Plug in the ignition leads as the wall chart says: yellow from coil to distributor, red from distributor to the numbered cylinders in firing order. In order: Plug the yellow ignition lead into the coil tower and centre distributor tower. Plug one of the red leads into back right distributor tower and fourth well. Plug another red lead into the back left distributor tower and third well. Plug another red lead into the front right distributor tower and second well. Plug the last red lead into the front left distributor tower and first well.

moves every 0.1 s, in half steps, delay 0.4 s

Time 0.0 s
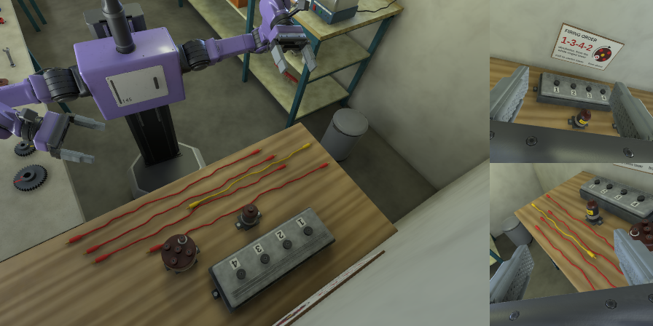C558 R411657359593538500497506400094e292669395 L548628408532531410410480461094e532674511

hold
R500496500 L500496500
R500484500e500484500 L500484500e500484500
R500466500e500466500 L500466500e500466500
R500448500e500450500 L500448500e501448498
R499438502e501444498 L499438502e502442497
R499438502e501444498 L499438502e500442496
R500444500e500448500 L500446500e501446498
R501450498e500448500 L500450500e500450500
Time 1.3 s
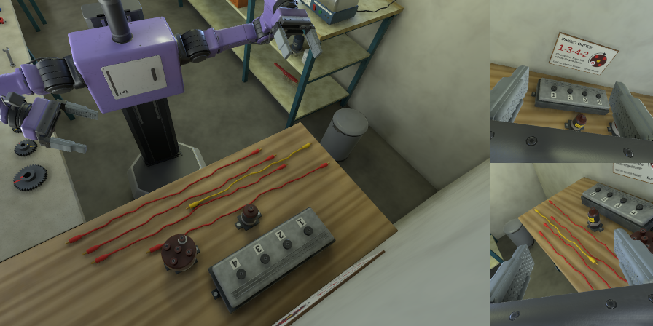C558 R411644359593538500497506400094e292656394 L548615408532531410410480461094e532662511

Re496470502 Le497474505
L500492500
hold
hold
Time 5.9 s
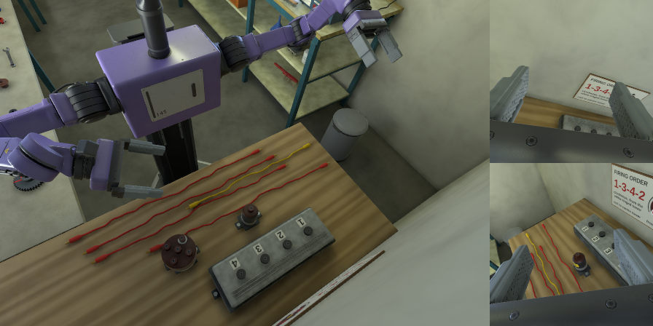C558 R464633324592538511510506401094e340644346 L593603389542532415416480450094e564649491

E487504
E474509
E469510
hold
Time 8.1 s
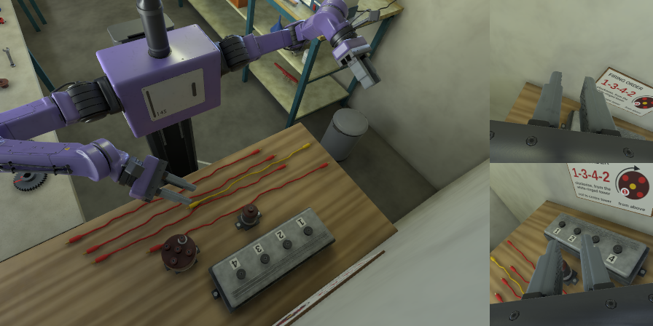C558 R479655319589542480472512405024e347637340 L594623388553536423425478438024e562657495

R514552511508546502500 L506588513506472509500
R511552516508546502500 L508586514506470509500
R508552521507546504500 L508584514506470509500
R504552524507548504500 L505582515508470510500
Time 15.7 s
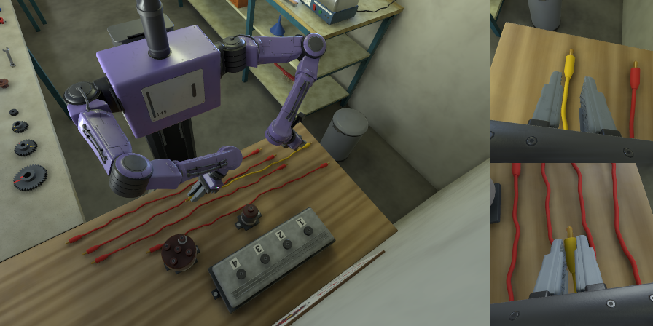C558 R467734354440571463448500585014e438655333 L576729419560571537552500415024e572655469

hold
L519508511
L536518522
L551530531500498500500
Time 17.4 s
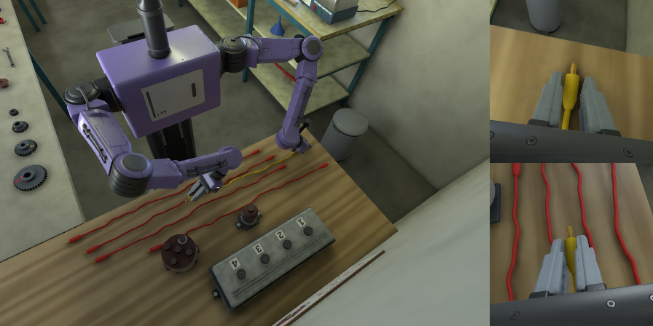C558 R467734355440571463448500585014e438655333 L588745427560571538553500415024e571659474

hold
L500490500
L498470499
L497448498
L491438495
L491446495
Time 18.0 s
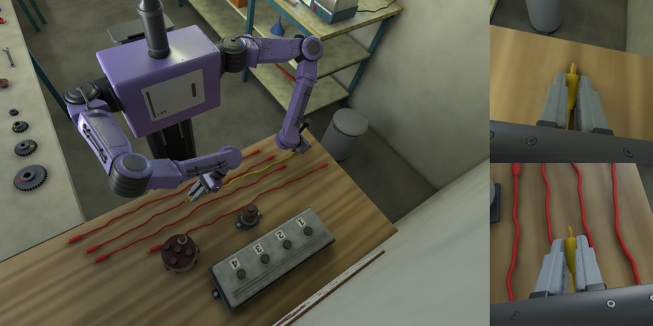C558 R467734355440571463448500585014e438655333 L588745427560570538553500415014e571659474

L493468496
hold
hold
hold
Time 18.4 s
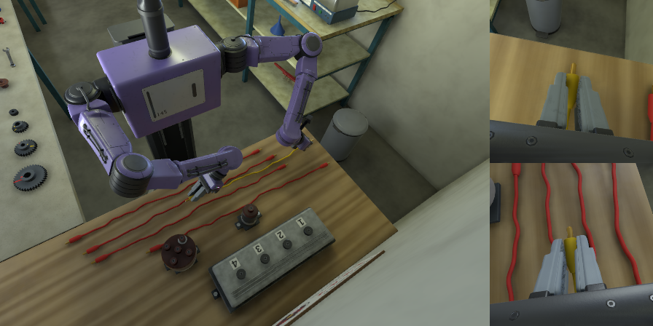C558 R467734354440571463448500585014e438655333 L587738427560571537553500415014e570657478

hold
R499478497502504489500 L493478493493496507500
R499458495504506479500 L486458484483494516500
R498442487508510467500 L476440471475490522500
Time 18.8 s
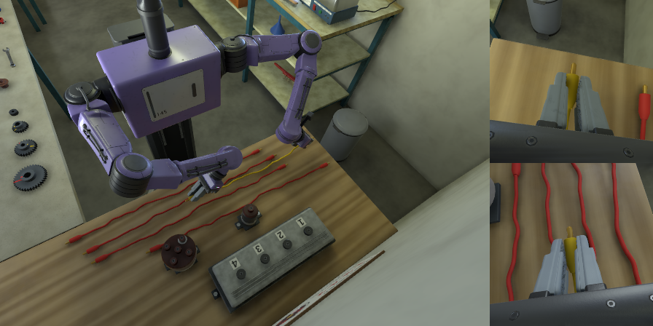C558 R467734354440571463448500585014e438655333 L587734426560571538553500415014e570657479

R495440481509512463500 L463436461470488526500
R493442473510514461500 L456438450469486528500
R494446468509516459500 L449444441468486530500
R494450464509514459500 L448450435468486530500
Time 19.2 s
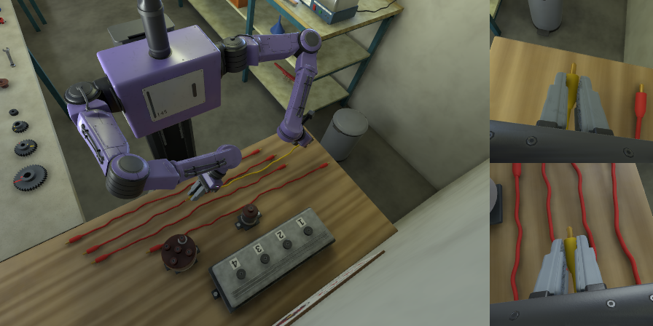C558 R467731354443574465449502586014e435653331 L586731425557574536555499416014e569656481

R492452463510514457500 L444452431465488530500
R489456460509514459500 L441454429465488530500
R487458459510514457500 L439456427465486530500
R488462458509514459500 L438460425465486530500
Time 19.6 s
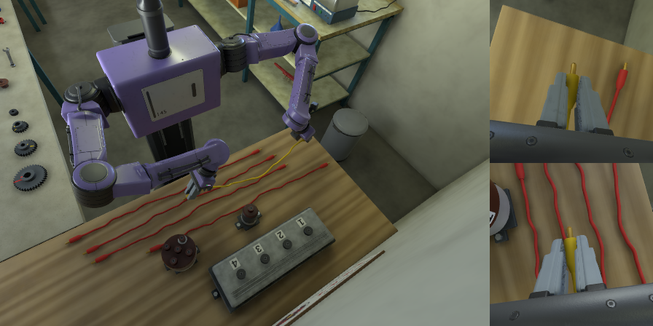C558 R466722351457586472456507590014e419650323 L580721419543586526560494421014e567655485

R489464456510514457500 L439462423465486530500
R489466453510514457500 L438464422465486530500
R487466452510514457500 L436466421465486530500
R485468451509514459500 L435470418465488530500
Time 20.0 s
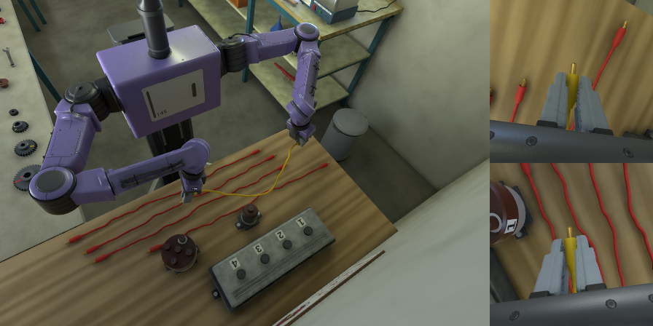C558 R465712343482597481468512594014e398652320 L569712405523597508569489428014e568653484

R486472449509516459500 L435472415465488530500
R487474448509514459500 L435474415465488530500
R487476448510514457500 L436476414464486532500
R487478448508514456500 L434480413464486532500e508506475
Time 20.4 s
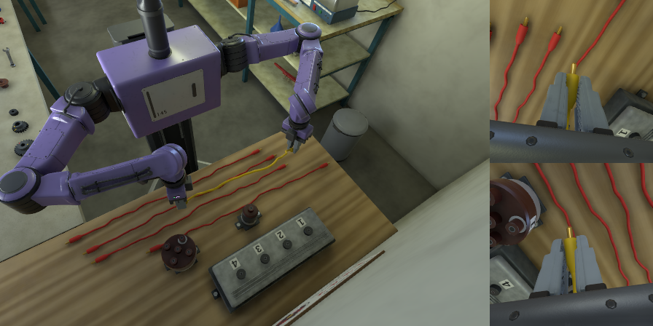C558 R463707336504599487478513597014e377656322 L559706393508599491576488436014e569651481

R487482445508514456500 L433484410463486529500
R488486443510514457500 L433490407463486529500
R489490442510514457500 L434494405465486530500
R492496448509512463500 L439502411470488526500
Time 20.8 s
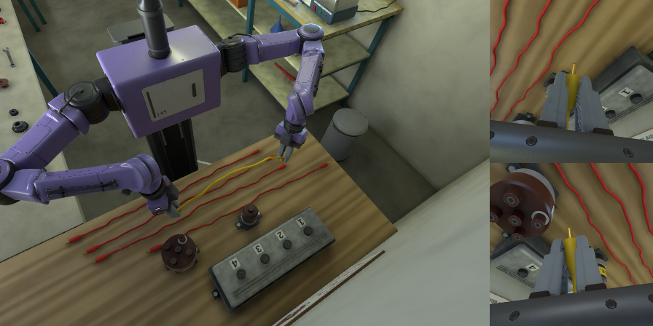C558 R460701326531595492492511599014e360659329 L546701377490594468583491445014e570649476

R495502455505510468500 L448508424476492520500
R498506461505508473500e482494517 L453514431479494515500e506532452
R502516462504508479500e490502513 L459522440485496512500e501566452
R507526462502506485500 L463530445491496506500e497594447
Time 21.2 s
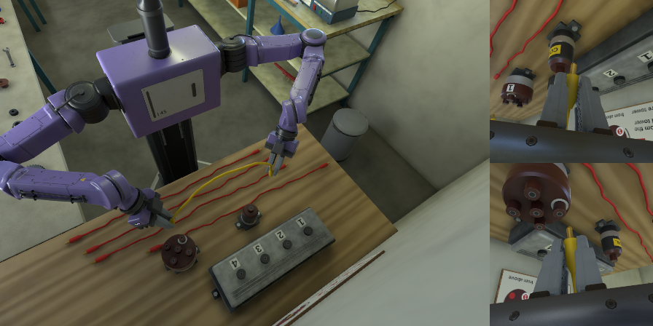C558 R458699318551586493502507600014e347658338 L536698363479584450588495453014e572650469

R512536465502504492500 L470536449e492596448
R518540474 L476538455497498501500e487578452
R520538482 L482536463e487560464
R516526493 L489524479
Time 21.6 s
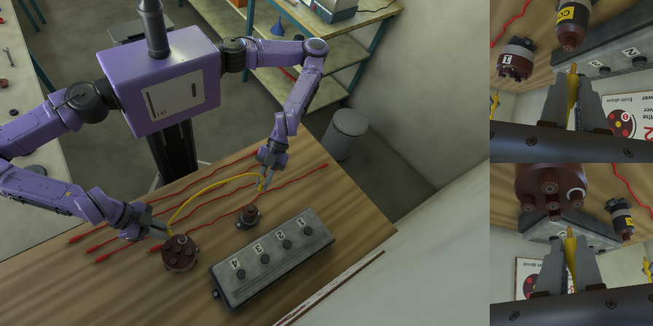C558 R458699309568573493509501600014e342657343 L525700348471572437591500458014e573655460

R508512498 L495512492
hold
hold
hold
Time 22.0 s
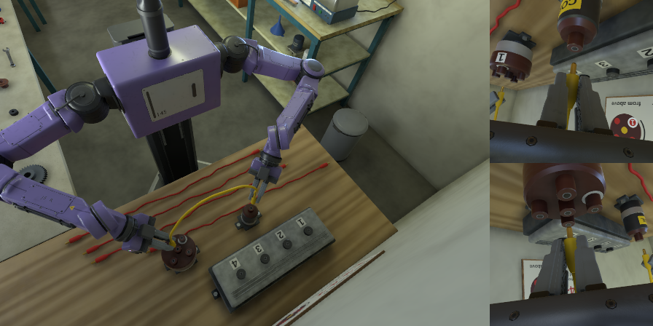C558 R460706304570571493511500599014e345659340 L521706340471571436591501459014e572669451

hold
hold
hold
hold
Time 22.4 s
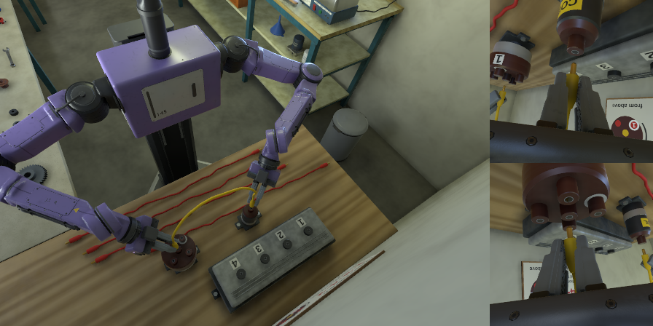C558 R461708303570571492511500599014e346660340 L520707339471571435591500459014e571671450

R501508503499502497500 L501508503500502500500
R502518504 L501518505500504500500
R502524504499502497500 L501524505
R501522503 L501522503
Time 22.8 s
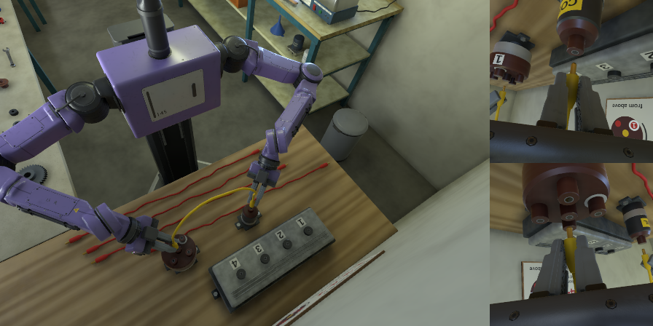C558 R461708303570571492511500599014e346660340 L520708339471571436591500459014e571671450

R500520500 L499518502
R500516500 L497516501
R500512500 L499512502
L500510500500500500500
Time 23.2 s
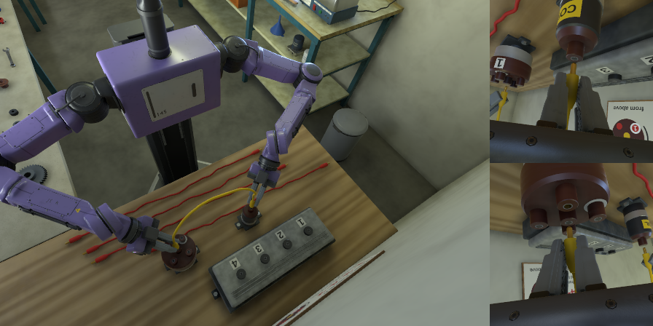C558 R462710304571570492512500599014e346661340 L520710339470571436591500458014e571672451

hold
L500508500
hold
L500510500
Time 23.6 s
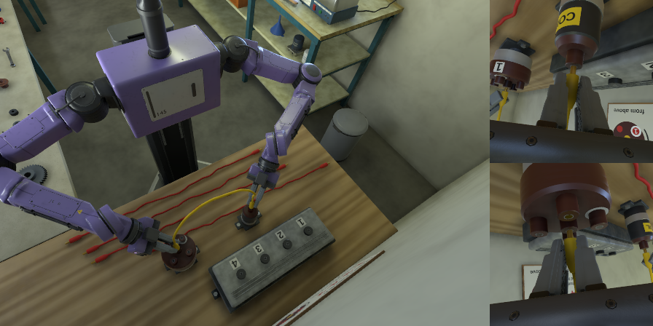C558 R462712304571569491512501599014e346661340 L520712339470570435591500458014e571673451

L503522499506500501500
R501506498 L503536499510500504500
L503544499513500498500
R502506497 L501544498512500491500
L500544500510500487500
R502508497 L502540501504500490500
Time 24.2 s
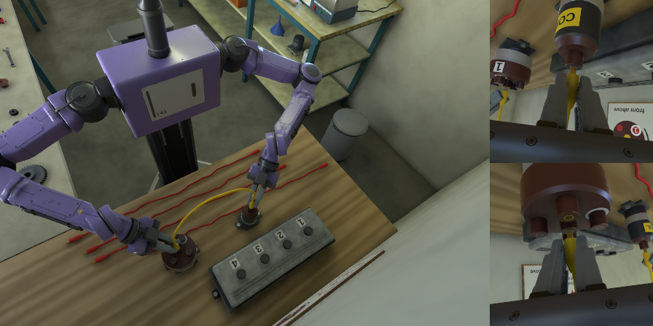C558 R462713304572569491512501599014e346661340 L520713339470569435591500458014e571673452

R504520498498500503500 L503538502501500498500
R504534498496500507500 L504534500501500505500
R504542498500500512500e509518494 L504522500
R502538497508500514500 L504510498511500502500
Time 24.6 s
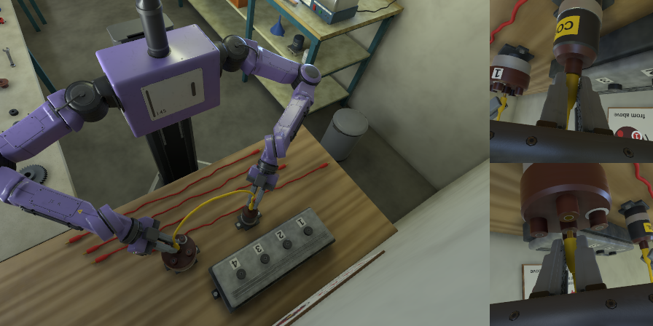C558 R462713304572569491512501599014e346661339 L520715339471571436591499458015e570673450

R500538496514500511500 L502506497
R499534495514500504500 L502502497
R498530496507502497500
R497528498499502497500 L501502498503500499500
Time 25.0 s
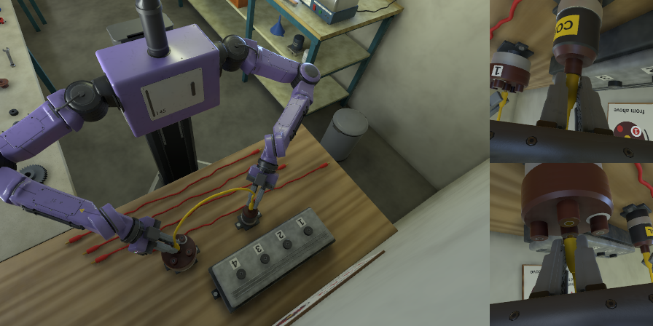C558 R462714304571570489512504599014e346662339 L520715339470568433591498458014e570674452

R498518499
R498506499 L500500500502500501500
R500500500501502505500 L502496501
R500494500 L502494501
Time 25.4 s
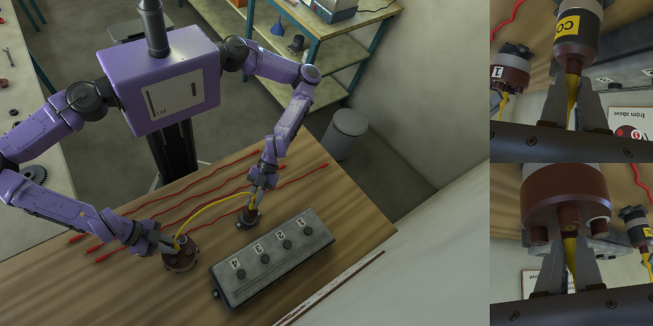C558 R462715304571570493511499599014e346663339 L520715339470570435591500458014e570674451

hold
hold
hold
hold
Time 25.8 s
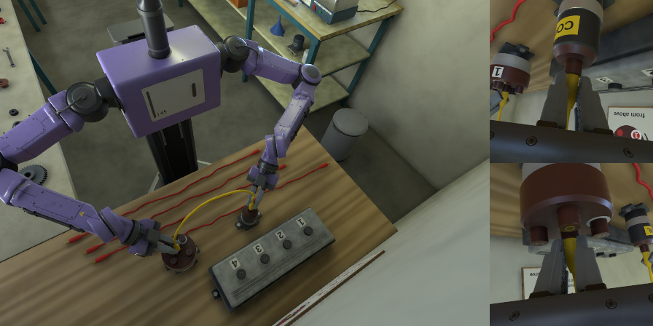C558 R462715304572569491512500599014e346663340 L520715339470570435591500458014e571674451

R500494500498500499510 L501494503498500499510
hold
R498498503500500500500
hold
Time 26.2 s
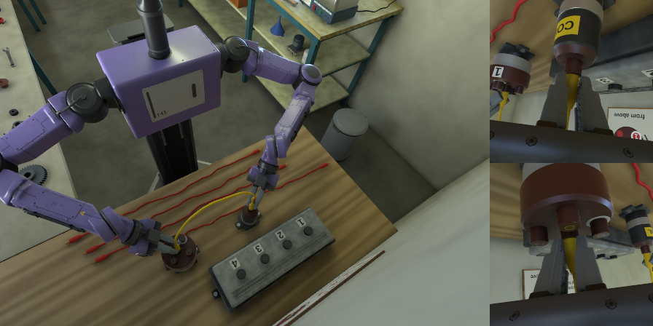C558 R462715304571570491512500599014e346663340 L520715339470571436591501458014e571673451

R485498502 L506498513
R457488504 L518488537
R424476510 L527480568
R397468515 L527476594
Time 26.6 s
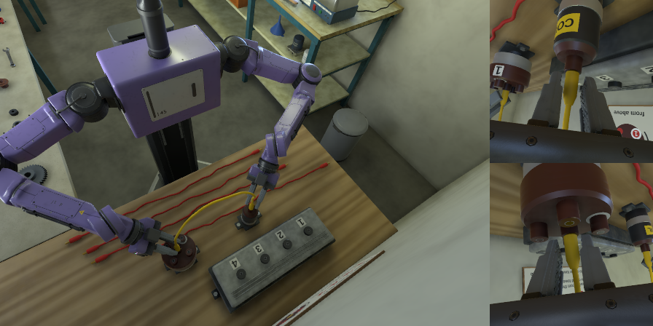C558 R462714304571570491512501599024e346662340 L520714339470570436591500458024e571673452

R387470516499498506500 L519482603506502494500
R386478514497494517500 L509494600518506485500
R394486512494490529500 L502504585528510477500
R404494512493486538500 L500512568533512473500
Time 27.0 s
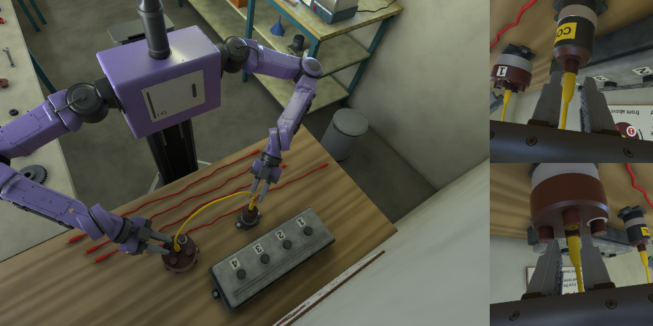C558 R453712305571570491512500599024e341659344 L524712347470570436591500458024e571671458

R417500513493486542500 L501514557533514473500
R424504512493486542500e493480519 L501516548533514473500
R432506512492486544500e495480511 L501516545534514471500
R434510511492486544500 L500516542532512470500
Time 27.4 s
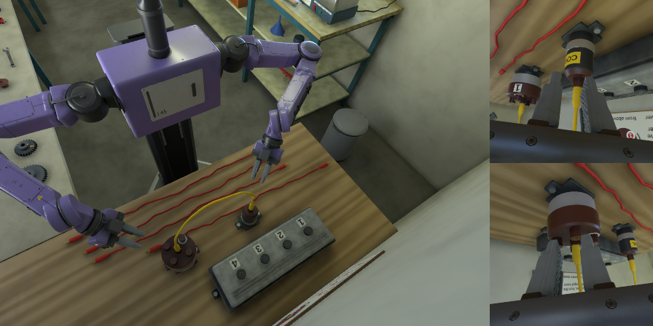C558 R434708307563577491509504600024e332650358 L525710363475579444589496454024e571664471

R439512512492486544500 L498516541532512470500
R442514511492486544500 L496518542532512470500e505504449
R444516511490486543500 L494518544532512470500
R447518510490486543500 L493518545532512470500
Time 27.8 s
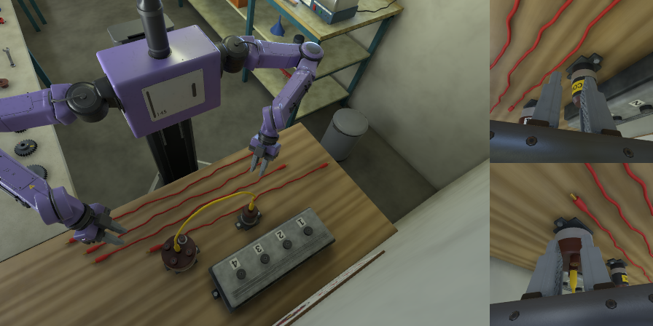C558 R421708310543590491498510599024e330646362 L525713372485591462584491446024e572662468

R451518507490486543500 L492518544532512470500
R453518504492486544500 L491518546533512473500
R458520500493486542500 L491520546533512473500
R463524496491486541500 L491520546533512473500
